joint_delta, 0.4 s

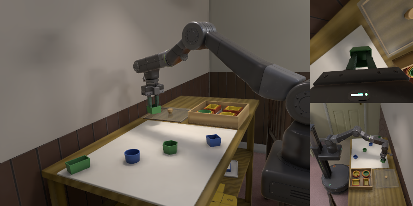R joints 13 69 32 0 79 13, 757 -225 920, 0 0 -100, -44 -90 0, 28. Torso joints 481. Base. Camera 70 786 1243, 54 -81 -24, -84 -54 -6

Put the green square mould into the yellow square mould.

R571418647501434368502 B500500500
